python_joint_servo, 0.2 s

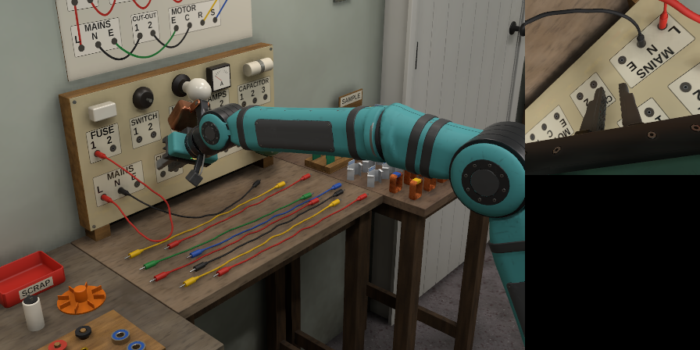R joints 17 19 80 2 25 29, 992 -290 157, 79 -24 -57, 53 74 42, 19. Base. Camera 294 852 723, 34 -84 -41, -93 -37 -3
arm.servo_j([0.304, 0.338, 1.402, 0.027, 0.432, 0.506])
arm.gripper.move(0.019)
base.move(0.000, 0.000, 0.000)

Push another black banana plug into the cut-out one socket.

arm.servo_j([0.316, 0.313, 1.414, -0.400, 0.541, 0.922])
arm.gripper.move(0.016)
